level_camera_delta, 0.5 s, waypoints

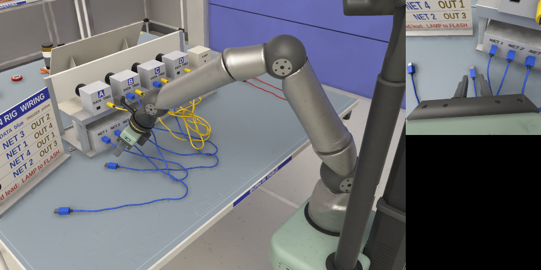R -267 678 977, -58 79 18, 30 0 96, 25. Base. Camera 752, -1 54 84, 100 2 0

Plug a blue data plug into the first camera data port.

R473558506500493501500
